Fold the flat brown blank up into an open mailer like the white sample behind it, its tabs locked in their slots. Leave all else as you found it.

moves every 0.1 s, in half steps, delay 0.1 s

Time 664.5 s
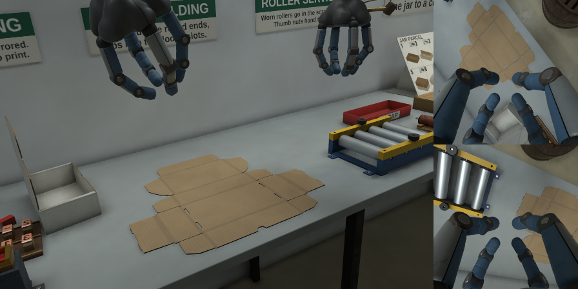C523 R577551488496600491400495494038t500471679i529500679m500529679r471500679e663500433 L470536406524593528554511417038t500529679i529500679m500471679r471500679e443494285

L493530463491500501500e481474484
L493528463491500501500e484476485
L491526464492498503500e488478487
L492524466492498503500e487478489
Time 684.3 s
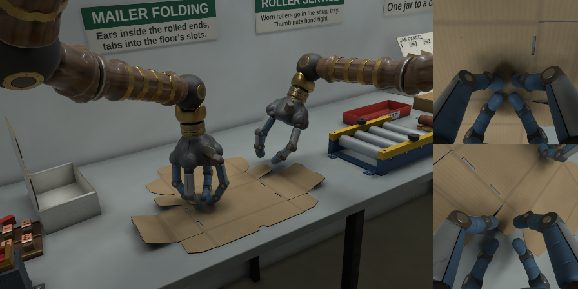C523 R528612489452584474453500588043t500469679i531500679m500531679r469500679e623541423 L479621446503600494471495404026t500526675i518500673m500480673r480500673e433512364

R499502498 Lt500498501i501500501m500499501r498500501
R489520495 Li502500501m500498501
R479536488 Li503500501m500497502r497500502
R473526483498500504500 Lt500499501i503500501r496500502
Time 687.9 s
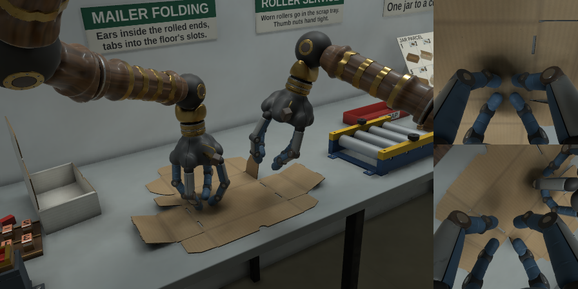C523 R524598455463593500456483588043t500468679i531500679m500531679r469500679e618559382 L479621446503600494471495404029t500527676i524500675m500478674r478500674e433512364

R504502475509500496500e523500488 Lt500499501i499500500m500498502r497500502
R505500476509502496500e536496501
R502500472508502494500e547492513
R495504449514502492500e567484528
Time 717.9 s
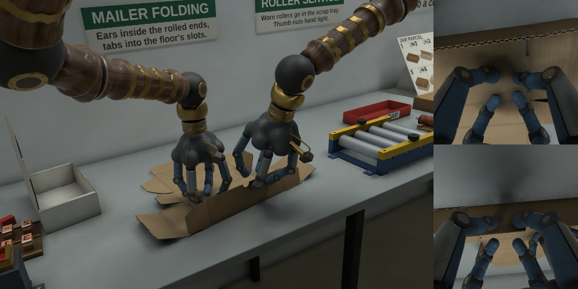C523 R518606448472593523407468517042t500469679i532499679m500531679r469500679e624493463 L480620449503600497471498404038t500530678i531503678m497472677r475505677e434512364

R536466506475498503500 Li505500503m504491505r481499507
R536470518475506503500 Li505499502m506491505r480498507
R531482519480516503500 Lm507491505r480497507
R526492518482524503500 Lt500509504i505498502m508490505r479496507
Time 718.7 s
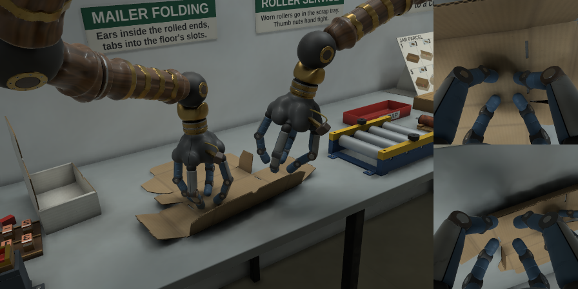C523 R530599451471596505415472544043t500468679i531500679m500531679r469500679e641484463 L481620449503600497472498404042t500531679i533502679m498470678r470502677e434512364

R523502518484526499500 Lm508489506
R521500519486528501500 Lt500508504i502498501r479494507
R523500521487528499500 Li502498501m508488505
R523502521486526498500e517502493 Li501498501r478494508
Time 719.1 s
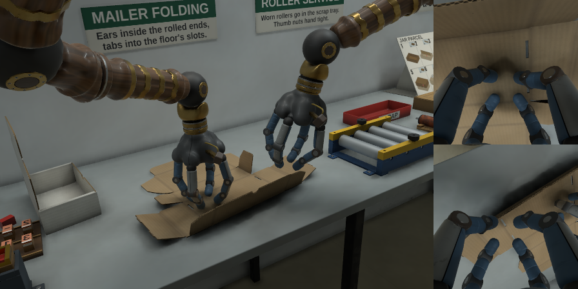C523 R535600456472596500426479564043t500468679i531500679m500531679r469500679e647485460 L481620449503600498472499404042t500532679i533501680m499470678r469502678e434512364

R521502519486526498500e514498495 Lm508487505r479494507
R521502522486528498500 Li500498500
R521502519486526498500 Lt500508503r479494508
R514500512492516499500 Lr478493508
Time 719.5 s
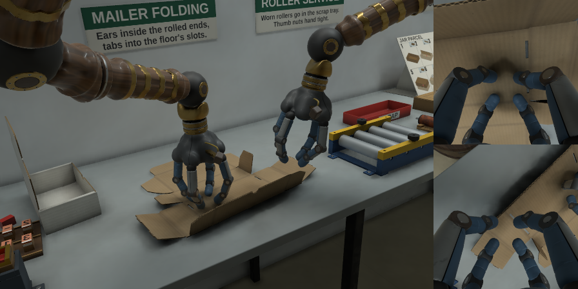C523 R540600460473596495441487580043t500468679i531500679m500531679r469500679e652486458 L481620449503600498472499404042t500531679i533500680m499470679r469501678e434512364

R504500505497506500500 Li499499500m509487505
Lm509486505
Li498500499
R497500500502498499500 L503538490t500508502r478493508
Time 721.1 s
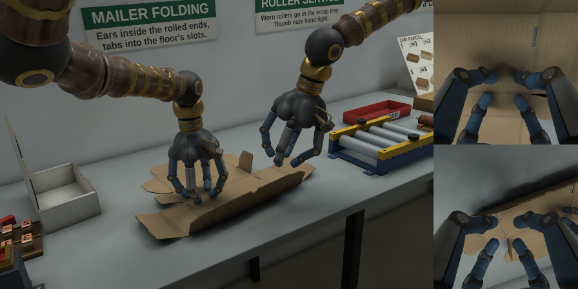C523 R532597454470595513413467537043t500468679i531500679m500531679r469500679e642482463 L477620454503600499484500401045t500531679i531500679m510466679r466501678e435512366

R480498480518474497500 Lm490504500r489495506
R480502473519474496500 Lm489502500r490495506
R476518453520484497500e462538498 Lt500502501m489499501r490496507
R470534435522496503500e465580479 Li500501500r490496507
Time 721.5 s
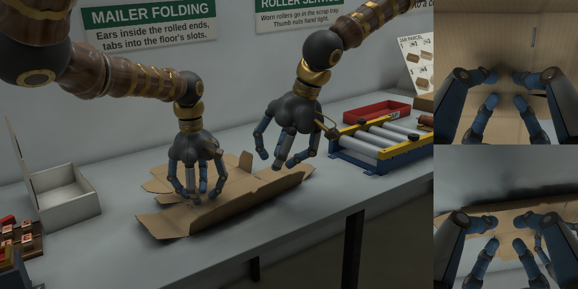C523 R528597450469593519408466517043t500468679i531500679m500531679r469500679e637483464 L477620453502600498484499401038t500530678i531499679m500472678r467499678e435512366

R475554449524502510500e483602460 Lm496497501
R485564476526504516500e503600450
R495546494518502511500e508564464 Lt500503502i499502501m498496502
Re504524485 Lm499495503r489497508
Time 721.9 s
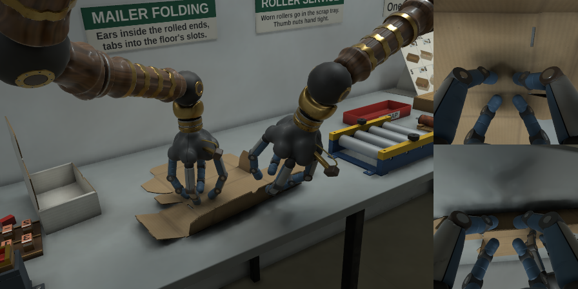C523 R523608441463586535410457509043t500468679i531500679m500531679r469500679e634502457 L477620453502600498484499401038t500530678i532499678m495472677r468499678e435512366

Lm500494503
Lt500504501m501494502
L507540490m502493502r489497507
Lm502493502
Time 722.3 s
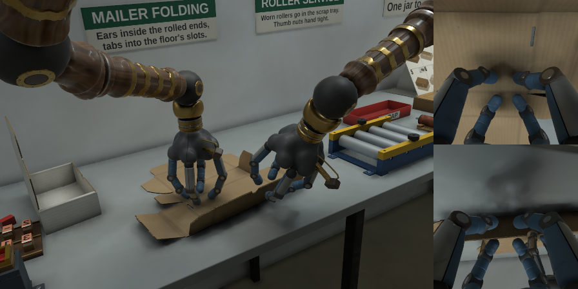C523 R523610441461584537411456508043t500468679i531500679m500531679r469500679e634505455 L477620453502600498484499401040t500531679i532500679m495471678r469499679e435512366

Lm503494502
R502502499 Li499502499m504494502
Lm505494502r487498507
Lr487498508
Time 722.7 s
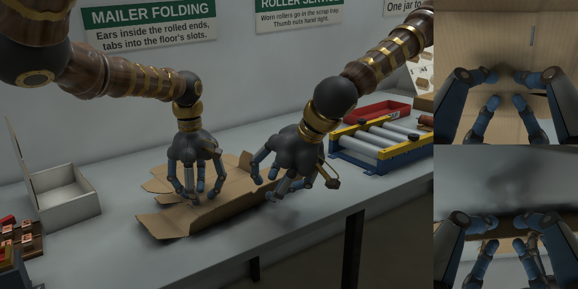C523 R523610441461584537411456508043t500468679i531500679m500531679r469500679e635505455 L476620453502600498484499401043t500532679i531501679m497469678r470499678e435512366

Li501499500m505494503r486498508
Lt500501501m505494503
R493496510 Lm505494503r485499508
R480488530497500500500 Lr484499507
R472488543492500496500 Lm505494503
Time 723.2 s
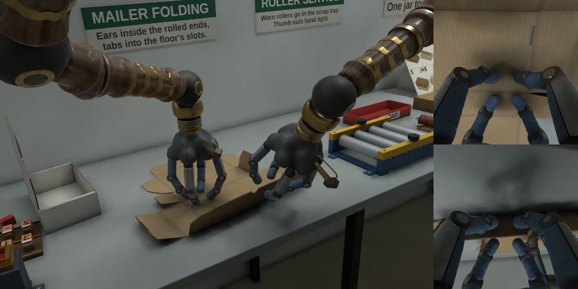C523 R522609443461584537411456508043t500468679i531500679m500531679r469500679e634504455 L476620453501600498484499401043t500532679i531501679m499469678r471499679e435512366

R471498546485500489500e452454535 Lt500501500m505494503r483499507
R470508544479500485500e439448539 Lm505494503
R471514541478498484500e436450534 Lm505494503r482499507
R475514533482498489500e448464523
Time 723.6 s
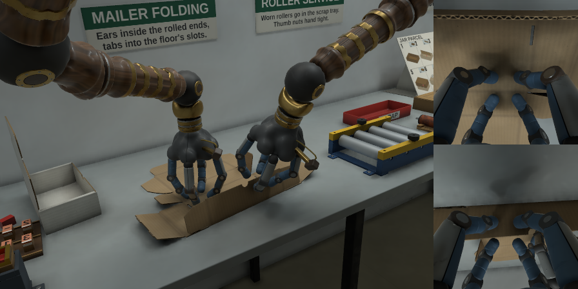C523 R516609451469591527407465513044t500468679i532500679m500531679r469500679e625496462 L476620454502600499484499401044t500533679i531501679m500469678r470500678e435512366

R487508519t500501500e473482510 Lt500499500
Re492496503
R501502502500500500500 Lr482499507
Rt500504499 Lr482499507
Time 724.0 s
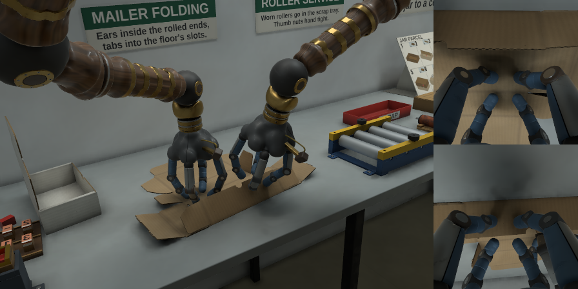C523 R514611454473594521406469514045t500467680i532500679m500531679r469500679e618491465 L477620454502600499484499401044t500532679i531501679m502469678r469500678e435512366

Lm501494504r482499508
R498504504t500504498 Lm500494504
R491514514494498495500 Lm499494504
R484524526486498491500
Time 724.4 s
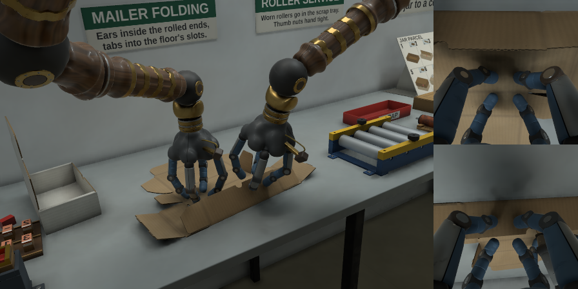C523 R514611454474594520406471515044t500468679i532500679m500531679r469500679e618491465 L477620454502600499484500401043t500532679i531501679m503469679r468500679e435512366

R481526529488498494500t500503499 Lm499493503
R482530526496498498500 Lm499494503
R485528516498498501500 Lr484498507
Lr485499507
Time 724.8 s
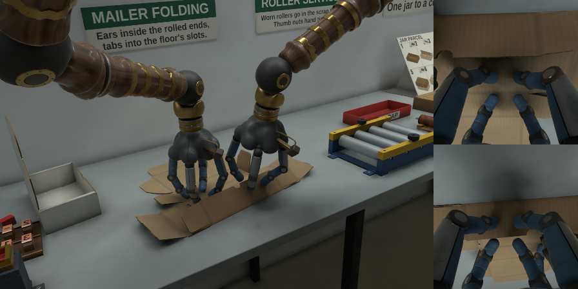C523 R513613457481597512404479517043t500469677i532500679m500531679r469500679e610487466 L477619453501600500484500401044t500532679i531501679m500468680r466500679e435512366

Rt500500501i497500499m500496498r504500498 Lm500495502r486499507
R488526514t500503499i491500497m500491496r509500496
Rt500507498i486501494m500486494r514500494 Lr487499507
Rt500510496i482501492m500485493r514500493
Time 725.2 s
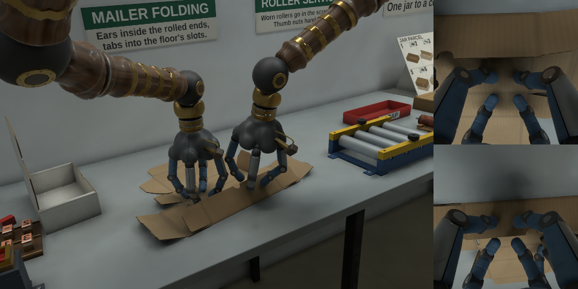C523 R512613457482598511403480517038t500467677i531499678m500525676r475500676e608486466 L477619453501600500484500401044t500532679i531501679m500468679r467500679e435512366

Rt500511496i482501491m500488494r512500494 Lr487499507
Rt500508498i493501497m500498499r505499498 Lm499496502
Rt500503501i506501504m500505503r497498502
R489520513504496509500t500502501i510501506m501507504r495498503 Lr487499506
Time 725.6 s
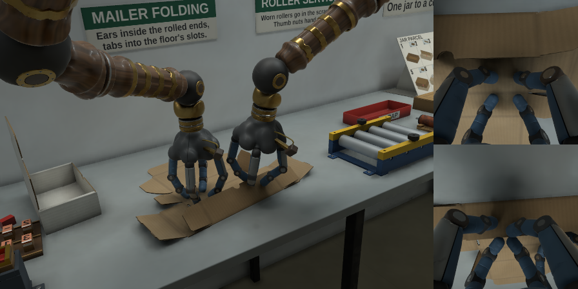C523 R512614457482598511403481517029t500468676i515500671m499517672r482502674e608487466 L477619453501600499484500401044t500532679i531501679m501468679r467500679e435512366

R495506506509494513500 Lr488499506
R504492499515492517500t500504500i504500502r498499501
R516480481517494517500t500506499i500501500m500500499
R525470470516496515500t500503501i508500503m500509503r491500503e565514487 Lm498496502
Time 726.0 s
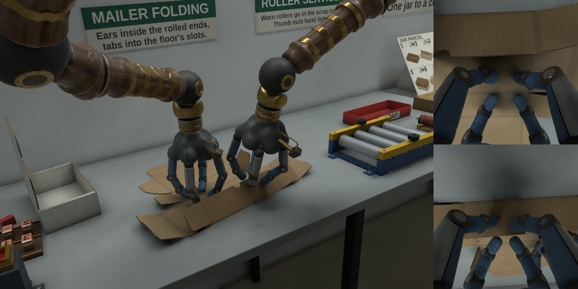C523 R512611457476596517404474513035t500468678i524500676m500523676r477500676e612487466 L476620454502600499484500401043t500532679i531501679m502468679r468501679e435512366

R528472460e550506491 Lm497496502
R529478462500500503500t500498501i509501503e535496497 Lr487498507
R534474485486498501500e536462508 Lm496496502
R530472508481496501500i501500500e532444514
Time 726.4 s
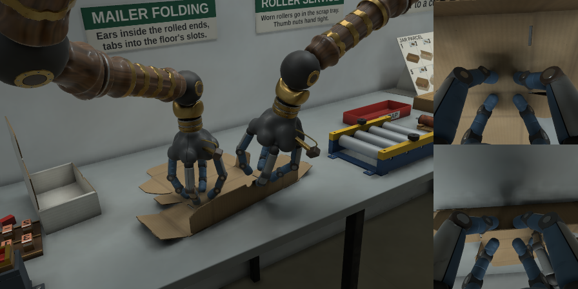C523 R519605450471594519406469511042t500469679i532500679m500531679r469500679e623488465 L477620454502600499484500401044t500531679i531501679m501468679r468500679e435512366

R516484508488498501500i499500500 Lm496497502
hold
R498502501
Lm496497502
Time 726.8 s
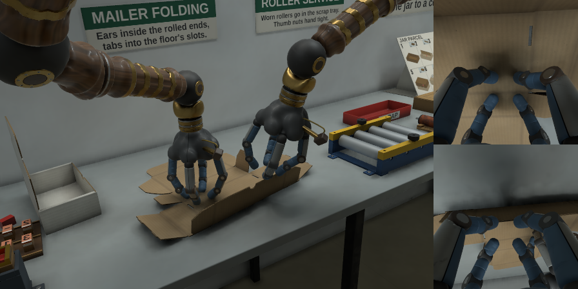C523 R522602451470595512406469512043t500469679i532500679m500531679r469500679e628481467 L477620454501600499484499401044t500531679i531501679m501468679r468500679e435512366

R499500498 L499500498500500500500r488498507
Lm495497502
Lm500501500
R500498497 Lm502503498r493498502
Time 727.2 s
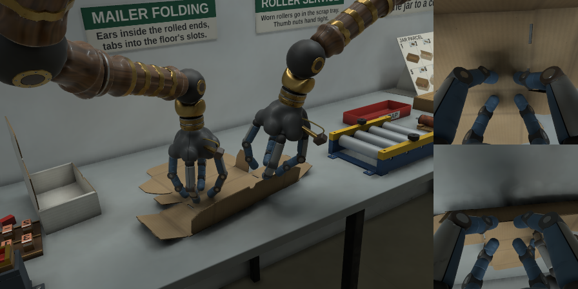C523 R522602451471595512406469512043t500469679i532500679m500531679r469500679e628481467 L476619454499600500484500401046t500531679i532501679m497466681r464500683e434511366

Lm503503498r494498501
R500500497 Lr496498500
R502498499497500500500 L502522493497500492500r497499500
R506494501496500501500 L506540491493502488500r498499500
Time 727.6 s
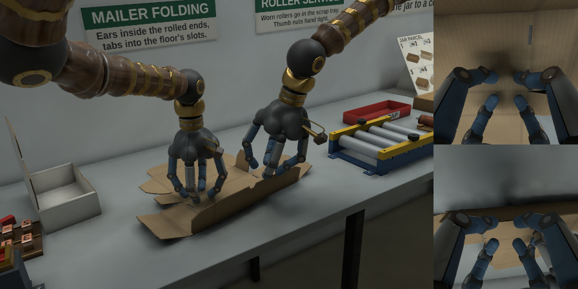C523 R522602451471595512406469512043t500469679i532500679m500531679r469500679e628481467 L476619454500600499484500401043t500531679i532501679m500469679r463499682e434511366

R515490507491506501500 L511544487r499500501
R522492513486516501500 L515540487496502491500
R524496520483522500500 Lm500500501r499500504
R524498520483526500500 Lr500501504
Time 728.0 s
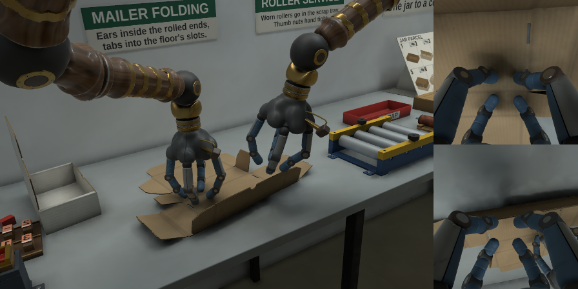C523 R526600453471595507407470522043t500469679i532500679m500531679r469500679e632478467 L476620454502600499483499401043t500531679i532501679m500469678r465499678e435512366

R524500520486528501500
R522502516486526501500e522500493 Lr501501504
R521502519484526499500
R521500522486528498500 Lr502501504
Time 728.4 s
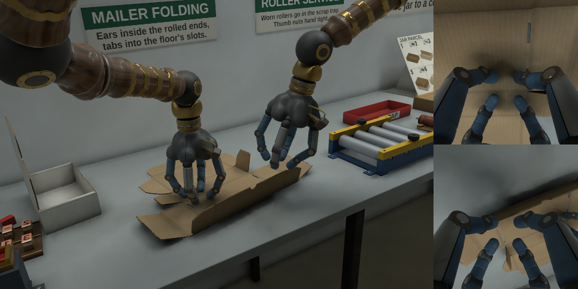C523 R531600457472596501414474544043t500469679i532500679m500531679r469500679e638478465 L476620454501600499483499401043t500532679i532501679m500469678r465499678e435512366

R521500519486528498500
R521500519486526498500 Lr503501504
R523502521486526498500 Lm499499502
R523502521486528498500 Lr503502504
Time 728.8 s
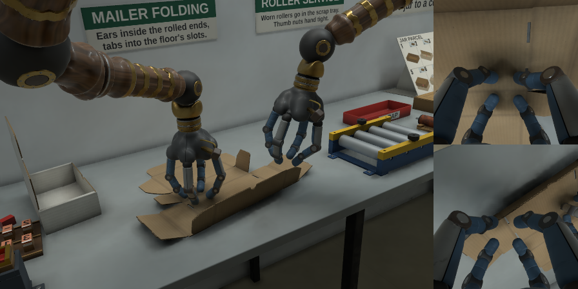C523 R536600462473596496425482564043t500469679i532500679m500531679r469500679e643479464 L475620454501600499483499401042t500531679i532501679m501469678r466499679e435512366

R522502523486528498500e514502495 Lm499498502
R522500523486526498500 Lr503501503
R516500515490518497500 Lm498497501r504501503
hold
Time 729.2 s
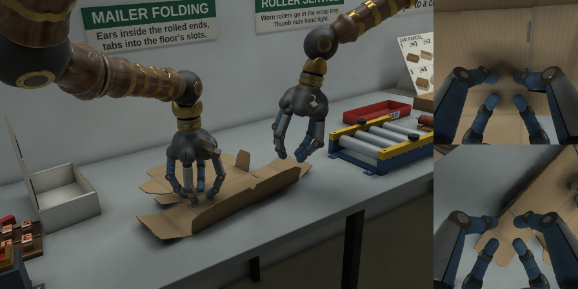C523 R541600467474596492440490579043t500469679i532500679m500531679r469500679e648479462 L475620454501600499483499401042t500532679i532501679m501470679r467500679e435512366

Lm498496501
R497500500500500500500 Lm497496501
Lr504502503
hold
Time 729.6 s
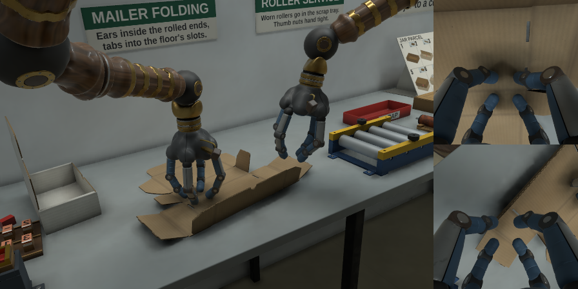C523 R541600467474596491441491580043t500469679i532500679m500531679r469500679e648480462 L475620454501600499483499401043t500532679i532501679m500469679r468500679e435512366

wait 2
Re512526486
Re522552472
Re521560467
Re516558468 Lm498496502
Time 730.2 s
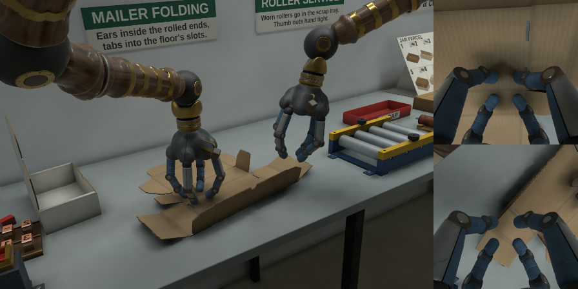C523 R541600467474596491441491580043t500469679i532500679m500531679r469500679e651485459 L475620454501600499483499401043t500532679i532501679m500469679r469500679e435512366

Re514558468
Re511558465
Re507558462 L517540485r502502502
Re505558462
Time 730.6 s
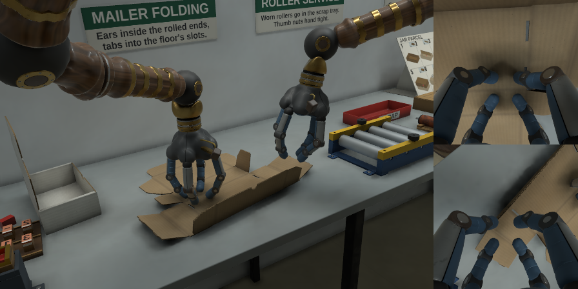C523 R541600467474596491441492580043t500469679i532500679m500531679r469500679e655498451 L475620454501600499483499401043t500532679i532501679m500469679r469500679e435512366

Re502558462
Re497556462
Re495554462 Lr501503503
Re492554461
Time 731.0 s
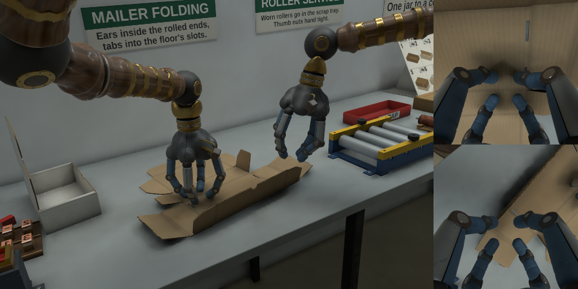C523 R541600467474596491441491580043t500469679i532500679m500531679r469500679e656510443 L475620454501600499483499401043t500532679i532501679m500469679r469500679e435512366

Re491552460
Re487548462
hold
hold
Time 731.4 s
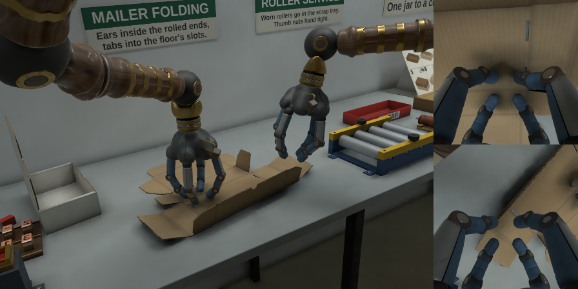C523 R541600467474596491441491580043t500469679i532500679m500531679r469500679e655522434 L475620454501600499483499401043t500532679i532501679m500469679r469500679e435512366

hold
R500504500
R504526502 L509538489
R507550502500498500500 L504536492
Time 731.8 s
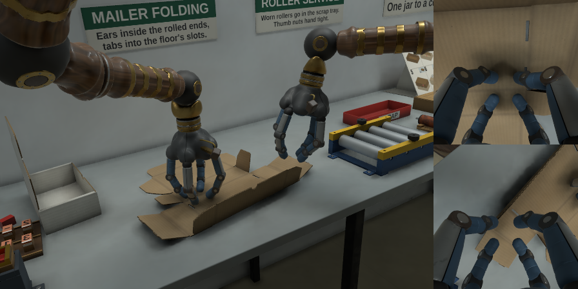C523 R541601467474596491441491580043t500469679i532500679m500531679r469500679e654522433 L475620454501600499483499401043t500532679i532501679m500469679r469500679e435512366

R502554503 L504536492r500503503
R498544507 Lr498502503
R486524515502500499500 Lm496494503
R474508526 Lr496501504
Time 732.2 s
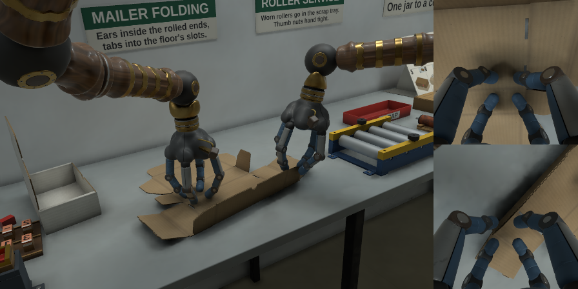C523 R542611468474596491440492579043t500469679i532500679m500531679r469500679e652526431 L475620455503600499483499401042t500531679i532501679m502470678r471501678e435512366

R470500530 Lm496494503
R468500528 Lr495501504
R458500521500500503500 Lt500499500m496493503r494500504
R449500512496500505500
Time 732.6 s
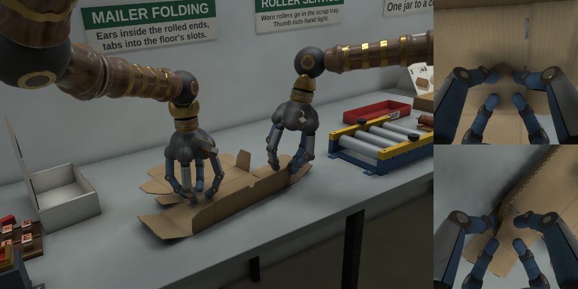C523 R536612474475596491440492579044t500468679i532500679m500531679r469500679e645525435 L475620455503600499483499401042t500531679i532501679m501470678r471501678e435512366

R447500499496500508500 Lr493500504
R448500486494500509500e469506505
R454500474494500509500e479508498 Lr492500504
R464500464495500511500t500501500e491516487 Lr492500505
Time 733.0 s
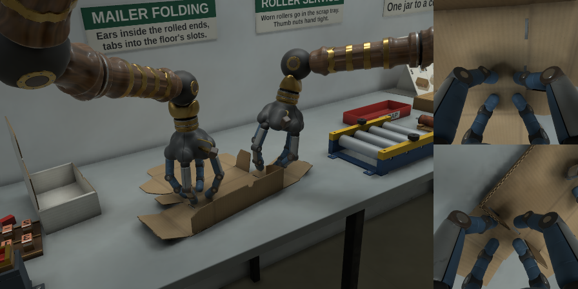C523 R524612474470595487440492579044t500468679i532500679m500531679r469500679e637526437 L475620455503600498483499401042t500531679i532501679m500469678r471501678e435512366

R478502457495500511500t500501500e503520478 Lm496493504r491499505
R489502458494500509500 Lm496492504
R497500465495500506500 Lt500500501r491499506
R501500477 Lt500501501r490499506
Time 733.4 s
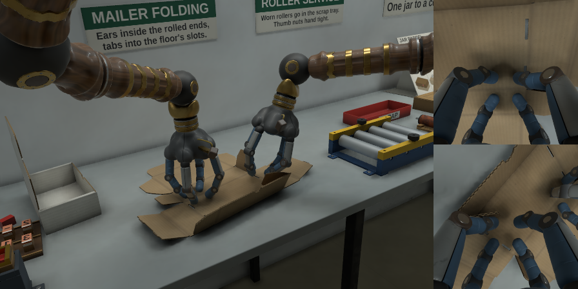C523 R519612465464592483440491580042t500470679i532500679m500531679r469500679e637530433 L475620455504600499483499401042t500531679i532501679m500469678r470501678e435512366

R502498513500500497500t500499501
R501494546505500494500t500498501
R513492555507500490500 Lm497492504r489499506
R524488547507502490500 Lt500502501
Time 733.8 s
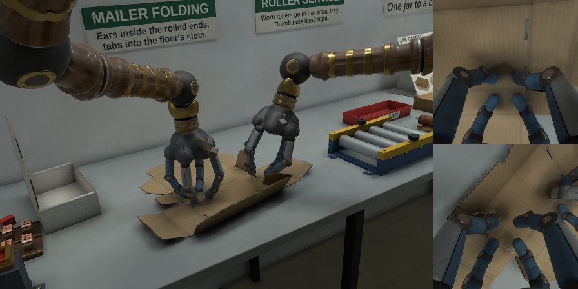C523 R519612467465592483440491579042t500469679i532500679m500531679r469500679e636529434 L475620455503600499483499401041t500530679i532501679m500469678r470501678e435512366

R528476532506502491500e511476522 Lr488498506
R525462517505500494500e519474519 Lm497491504
R520452500509492496500e524478512 Lr487498506
R515450489513486498500e528480507
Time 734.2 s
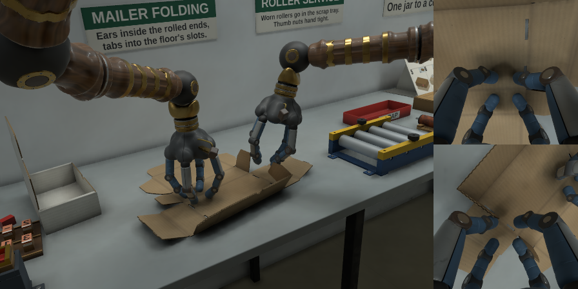C523 R525606475470595488440491579043t500469679i532500679m500531679r469500679e639524439 L475620455503600498483499401041t500530679i532501679m500469678r470501678e435512366

R506466478516480501500e525486504 Lt500503500
R500486473518476501500 Lt500503501r486497507
R496496468518474501500 Lt500503501m498490505
R498496470518472501500 Lr486497507
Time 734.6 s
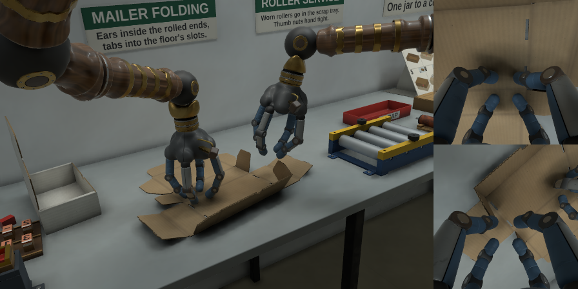C523 R527599471471596496429482568043t500468679i532500679m500531679r469500679e645521440 L475620455503600499483499401042t500531679i532501679m499469678r470501678e435512366

R499496471520472500500
R498496470520474500500 Lr485497507
R498498470520474500500 Lr485496507
R499498471519472499500
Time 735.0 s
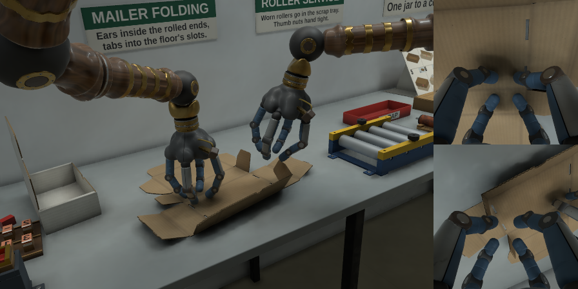C523 R527598465470595505417472548043t500468679i532500679m500531679r469500679e649520439 L475620455503600499483500401042t500532679i532501679m499469679r470501678e435512366

R497496472520472497500 Lr484496507
R497496472520474497500 Lm499489504
R498498470520474497500
R497502465519476496500e503486510
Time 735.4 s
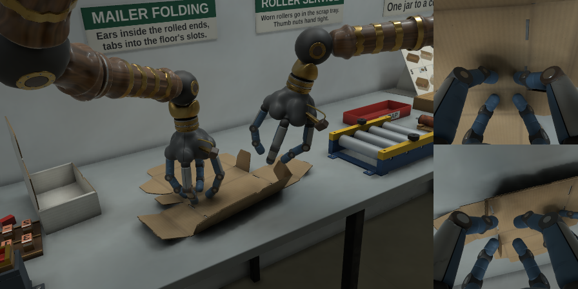C523 R527597458469594514409466522043t500468679i532500679m500531679r469500679e652517440 L475620455503600499483500401042t500532679i532501679m499469679r470501678e435512366

R497516445512484496500 Lr483496507
R495528429504492499500 Lm500489505
R495522449 Lr483495508
Lr482495508
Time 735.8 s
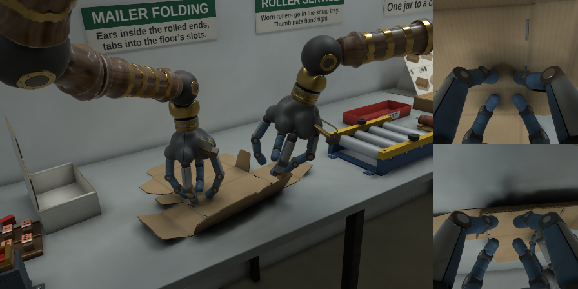C523 R527600448468593518406466509043t500468679i532500679m500531679r469500679e652518438 L475620455503600499483499401043t500532679i532501679m499469679r470501678e435512366

Lt500501501
R498500501 Lm501489504
hold
hold
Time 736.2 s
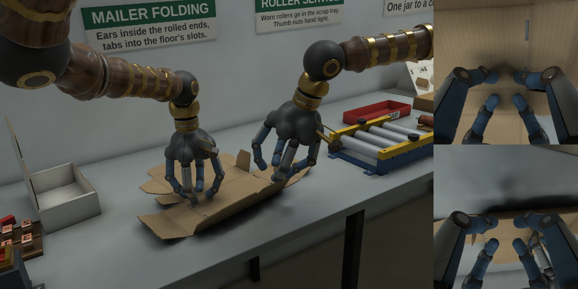C523 R527601445468593518406466509043t500468679i532500679m500531679r469500679e652519438 L475620454503600499483499401043t500532679i532501679m499469679r470500678e435512366

Lr481496507
R499502498502500499500
hold
R497500500 Lm502489505r480496508
hold
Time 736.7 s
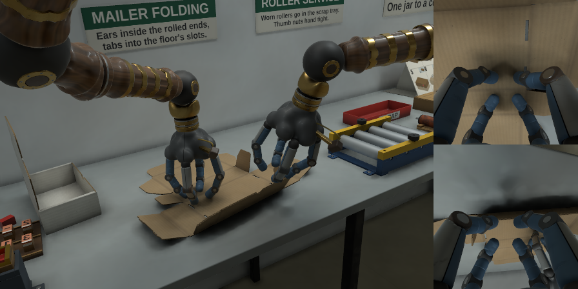C523 R527601445468593519406466509043t500468679i532500679m500531679r469500679e651519438 L475620454503600498483499401043t500532679i532501679m499468679r470500678e435512366

hold
R498522501 Lr479496508
R498544501
R498550501
R496544505 Lm503489504
